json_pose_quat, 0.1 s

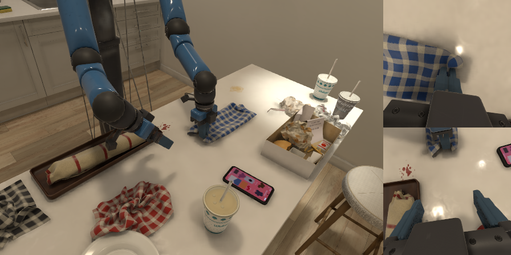R 596 -255 1037, 6 64 -76, 100 -1 7, 94. L 621 -39 940, 9 4 -99, -7 -100 -5, 4. Base. Camera 1043 -650 1560, -49 61 -63, 73 67 9
{"right": {"position": [0.596, -0.255, 1.037], "rotation": [0.218, -0.657, -0.670, -0.267], "gripper": 0.094}, "left": {"position": [0.621, -0.039, 0.940], "rotation": [0.022, -0.998, 0.037, -0.047], "gripper": 0.004}, "base": [0.000, 0.000, 0.000]}

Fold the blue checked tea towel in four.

{"left": {"position": [0.621, -0.039, 0.941], "gripper": 0.038}}
